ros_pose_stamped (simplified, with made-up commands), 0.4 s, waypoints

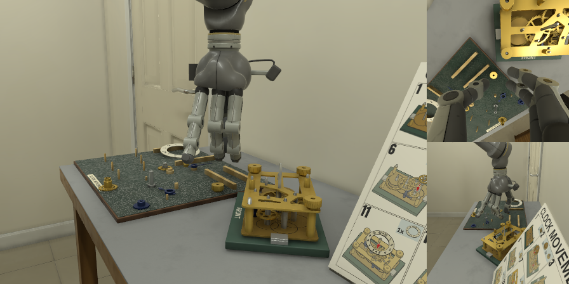R 590 142 109, 0 0 -100, -67 -75 0, 34, tips 0 -30 176, 30 28 178, 0 27 178, -30 119 162. Base. Camera 267 -438 267, 45 86 -22, 89 -46 1
pose: {position: {x: 0.5896, y: 0.1422, z: 0.1086}, orientation: {x: -0.934, y: 0.357, z: 0.000, w: 0.000}}
gripper: {position: 0.0341}
thumb: {thumb_x: 0.0000, thumb_y: -0.0299, thumb_z: 0.1759}
index: {index_x: 0.0303, index_y: 0.0277, index_z: 0.1784}
middle: {middle_x: 0.0000, middle_y: 0.0275, middle_z: 0.1785}
ring: {ring_x: -0.0303, ring_y: 0.1189, ring_z: 0.1621}
base: {forward: 0.0000, left: 0.0000, turn_left: 0.000}

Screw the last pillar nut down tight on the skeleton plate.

pose: {position: {x: 0.5870, y: 0.1592, z: 0.0858}, orientation: {x: -0.953, y: 0.304, z: 0.000, w: -0.001}}
gripper: {position: 0.0338}
thumb: {thumb_x: 0.0000, thumb_y: -0.0306, thumb_z: 0.1758}
index: {index_x: 0.0303, index_y: 0.0281, index_z: 0.1780}
middle: {middle_x: 0.0000, middle_y: 0.0273, middle_z: 0.1785}
ring: {ring_x: -0.0303, ring_y: 0.1244, ring_z: 0.1564}
base: {forward: -0.0001, left: 0.0000, turn_left: 0.000}
